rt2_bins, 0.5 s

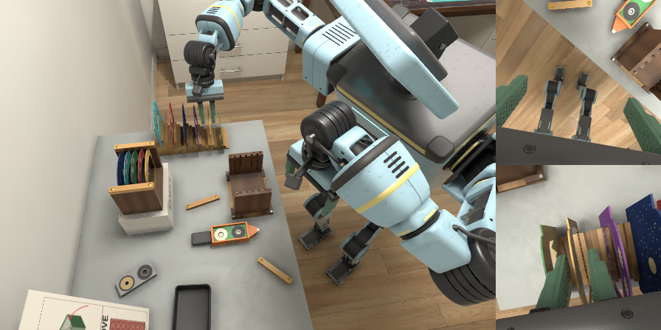R 432 -408 122, 14 27 -95, 89 -46 0, 22. L 429 30 260, 0 0 -100, 0 -100 0, 110. Base. Camera 760 246 860, -36 -47 -81, -81 59 1

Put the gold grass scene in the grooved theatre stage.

0 128 128 128 128 128 128 237 128 128 128 128 128 128 0 128 128 128
